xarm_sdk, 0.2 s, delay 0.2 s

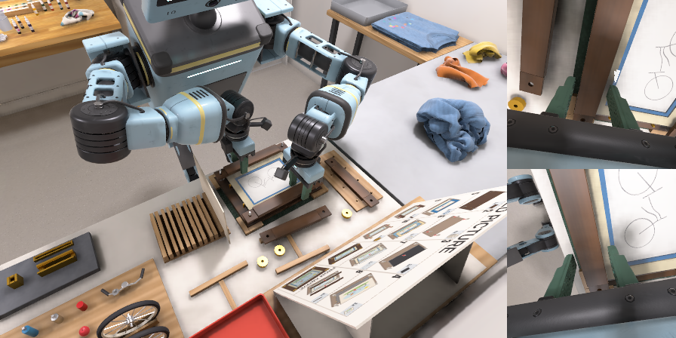R 360 -36 43, -1 0 -100, 100 1 -1, 46. L 529 60 43, 0 1 -100, -100 0 0, 46. Base. Camera 904 -303 706, -57 33 -75, 52 86 -1
right.set_servo_cartesian([359.9, -36.2, 42.9, -179.6, -0.1, 90.4])
right.set_gripper_position(354)
left.set_servo_cartesian([529.0, 60.1, 42.8, -180.0, 0.4, -90.1])
left.set_gripper_position(354)
base.move(0.0, 0.0, 0.0)

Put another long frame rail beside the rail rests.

right.set_servo_cartesian([359.9, -36.2, 41.9, -179.6, -0.2, 90.4])
right.set_gripper_position(184)
left.set_servo_cartesian([528.9, 60.1, 41.7, -180.0, 0.4, -89.6])
left.set_gripper_position(184)
base.move(0.1, 0.0, 0.0)
